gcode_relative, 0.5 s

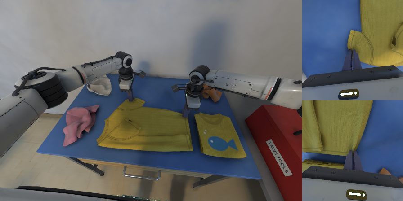R 523 -139 795, 0 0 -100, 100 0 0, 5. L 606 177 795, 1 0 -100, -100 0 -1, 5. Base. Head 6 49. Camera 147 8 1316, 66 7 -75, 10 -99 0

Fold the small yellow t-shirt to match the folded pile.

T1 G91 G1 X-2.1 Y-0.5 Z-0.1 A0.0 B0.0 C0.0 S6.2
T2 G91 G1 X0.0 Y0.0 Z0.0 A0.0 B0.0 C0.0 S6.2
